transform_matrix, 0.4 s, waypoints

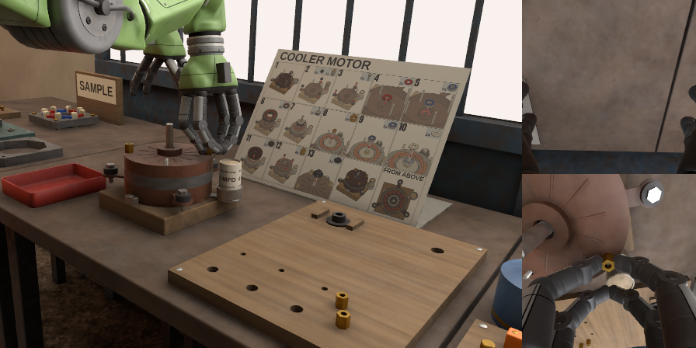R 428 -6 100, 3 -18 -98, 99 13 1, 6, tips 18 -12 146, 18 11 145, -18 4 145, -18 -5 145. L 483 328 125, 0 0 -100, -31 95 0, 126, tips 19 86 139, 18 -86 139, -18 -86 139, -18 87 139. Base. Camera 40 -710 307, 54 78 -30, 83 -55 6
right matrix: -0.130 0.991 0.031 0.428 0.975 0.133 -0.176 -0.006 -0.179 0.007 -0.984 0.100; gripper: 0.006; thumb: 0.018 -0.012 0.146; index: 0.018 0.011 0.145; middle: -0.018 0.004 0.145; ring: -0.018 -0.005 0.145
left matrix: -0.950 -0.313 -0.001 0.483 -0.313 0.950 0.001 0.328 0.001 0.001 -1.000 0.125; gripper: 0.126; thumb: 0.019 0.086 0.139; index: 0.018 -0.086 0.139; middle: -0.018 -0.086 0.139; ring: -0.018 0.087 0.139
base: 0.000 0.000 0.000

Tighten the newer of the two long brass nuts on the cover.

right matrix: -0.001 1.000 0.007 0.426 0.984 0.002 -0.177 -0.006 -0.177 0.007 -0.984 0.100; gripper: 0.000; thumb: 0.019 0.016 0.129; index: 0.018 -0.029 0.118; middle: -0.018 -0.033 0.116; ring: -0.018 0.032 0.117
left matrix: -0.950 -0.313 -0.001 0.483 -0.313 0.950 0.001 0.328 0.001 0.002 -1.000 0.125; thumb: 0.019 0.087 0.139; index: 0.018 -0.087 0.139; middle: -0.018 -0.085 0.140
